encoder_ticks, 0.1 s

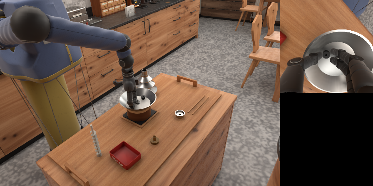R joints 108 20 -120 110 -62 7 58, 692 -20 138, 1 0 -100, -49 87 0, 23, tips 0 -23 176, 15 22 178, -15 22 178. Torso joints 717. Base. Camera 1296 -820 863, -47 69 -55, 85 52 -8
3271,2272,687,3294,1337,2131,2713,23,0,-23,176,15,22,178,-15,22,178,717,0,0,2048

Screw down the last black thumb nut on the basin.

3291,2259,658,3297,1365,2140,2449,23,0,-23,176,15,22,178,-15,23,178,717,0,0,2048
